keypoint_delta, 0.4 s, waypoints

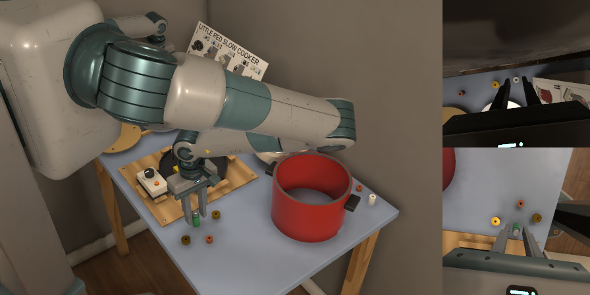R -90 922 811, 0 100 0, -82 0 -58, 35. L -268 899 1490, -8 99 11, 82 0 58, 33. Base. Camera 961, -1 64 77, 100 2 0

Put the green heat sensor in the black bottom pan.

R500505500501500500501500500 L500500500 B500500500
